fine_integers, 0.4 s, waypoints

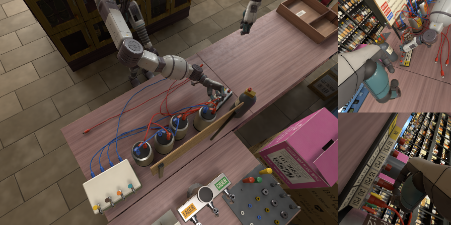R 980 62 104, 91 -39 -13, 39 92 -1, 0, tips 23 48 133, 28 64 135, 9 56 78. L 734 385 324, 1 0 -100, -75 66 0, 11, tips 24 -36 133, 26 -80 135, 9 -55 93. Base. Camera 1218 -566 1184, -31 27 -91, 58 81 4
98047,6187,10374,3322,16770,-3122,0,2279,4776,13320,2785,6435,13534,866,5602,7848,73406,38454,32425,-12866,28606,-27,1061,2418,-3623,13343,2598,-7984,13504,870,-5465,9293,0,0,0

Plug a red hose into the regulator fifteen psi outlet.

98040,6191,10139,3279,16788,-3153,0,2723,6658,12212,3206,4620,12320,867,5606,7843,73795,38481,32257,-12880,28632,-21,1051,2440,-3600,13295,2592,-7970,13505,798,-5461,9238,3,-1,0
